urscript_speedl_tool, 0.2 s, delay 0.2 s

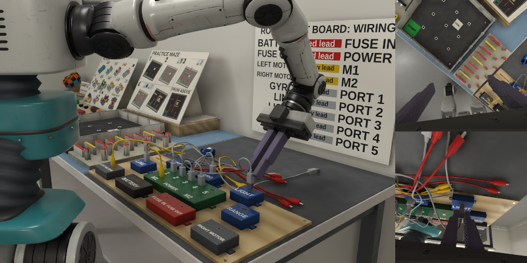R 127 292 771, -56 71 -44, 62 0 -79, 13. L -353 33 1165, 0 100 0, 100 0 -4, 128. Base. Camera 364, 0 25 97, 100 0 0

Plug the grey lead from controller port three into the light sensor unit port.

speedl(in_tool([0.034, 0.002, 0.036, 0.00, 0.00, 0.00]), a=5) # right
rq_move(255) # right
speedl(in_tool([0.000, 0.000, 0.000, 0.00, 0.00, 0.00]), a=5) # left
rq_move(0) # left
set_base([0.000, 0.000, 0.00])
